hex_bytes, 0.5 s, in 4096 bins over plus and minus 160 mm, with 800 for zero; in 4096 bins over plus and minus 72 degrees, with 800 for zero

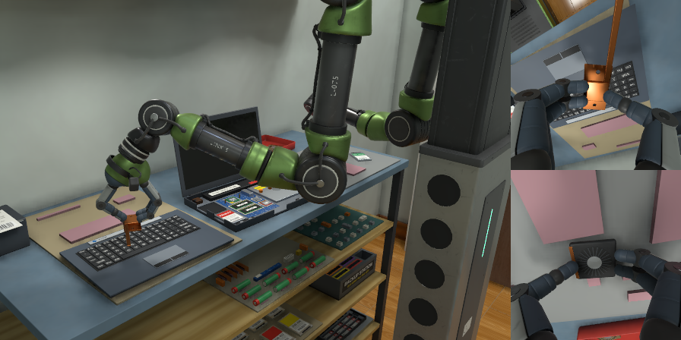R 262 573 1571, 0 100 0, -74 0 -68, 47, tips 0 -32 129, 12 32 131, -12 32 131. L -258 477 927, 0 100 0, -95 0 -30, 19, tips 0 18 129, 12 -17 131, -12 -17 131. Base. Camera 1441, 1 36 93, 100 -2 0

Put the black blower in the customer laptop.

7FD80272D800800800BFB800800800800800800800800800800800800800800800F82800800800800800800800800800800800800
